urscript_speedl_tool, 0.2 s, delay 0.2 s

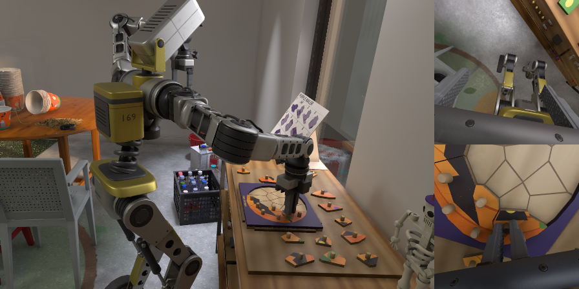R 254 503 830, 0 100 0, 80 0 60, 11. L -141 239 1369, 0 100 0, 61 0 -79, 110. Base. Camera 549, 2 34 94, 100 -6 0

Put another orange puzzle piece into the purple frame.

speedl(in_tool([0.000, 0.000, 0.000, 0.00, 0.00, 0.02]), a=5) # right
rq_move(255) # right
speedl(in_tool([0.000, 0.000, 0.000, 0.00, 0.00, 0.00]), a=5) # left
rq_move(0) # left
set_base([0.000, 0.000, 0.00])
